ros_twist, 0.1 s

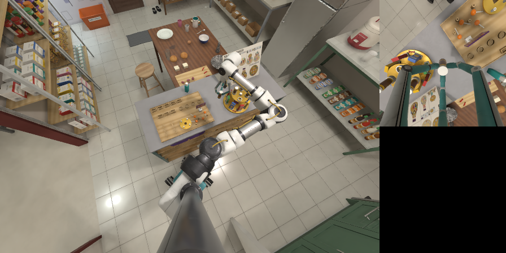R 237 -679 218, 1 0 -100, 100 -6 1, 22, tips 0 -17 199, 15 9 199, -15 9 199. Base. Head -50 68. Camera 22 -56 1042, 24 -28 -93, -76 -65 0

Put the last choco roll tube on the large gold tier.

twist: {linear: {x: -0.184, y: -0.145, z: 0.034}, angular: {x: -0.01, y: 0.01, z: -0.06}}
gripper: {position: 0.007}
thumb: {thumb_x: 0.000, thumb_y: 0.000, thumb_z: 0.000}
index: {index_x: 0.000, index_y: 0.000, index_z: 0.000}
middle: {middle_x: 0.000, middle_y: 0.000, middle_z: 0.000}
cmd_vel: {linear: {x: 0.000, y: 0.000}, angular: {z: 0.00}}
head: {pan: 0.00, tilt: 0.00}
